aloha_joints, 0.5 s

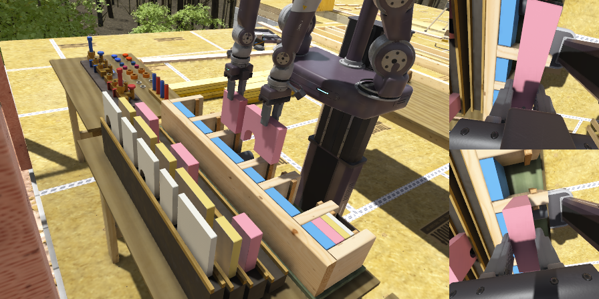R joints 12 -3 59 119 -1 4 -101, 254 -227 335, 0 -1 -100, -100 0 0, 36. L joints -47 17 40 111 -1 10 -42, 256 -20 333, 1 -1 -100, -100 0 -1, 35. Torso joints 963. Base. Camera 957 684 841, -50 -67 -55, -83 54 10
[-0.828, 0.301, 0.703, 1.938, -0.011, 0.183, -0.730, 0.37, 0.216, -0.045, 1.031, 2.079, -0.015, 0.078, -1.769, 0.38, 0.963, 0.000, 0.000, 0.000]

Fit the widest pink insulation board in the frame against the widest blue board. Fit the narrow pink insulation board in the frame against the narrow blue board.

[-0.818, 0.295, 0.706, 1.947, 0.016, 0.181, -0.766, 0.32, 0.195, -0.057, 1.036, 2.084, -0.051, 0.079, -1.713, 0.32, 0.963, 0.026, -0.091, 0.004]
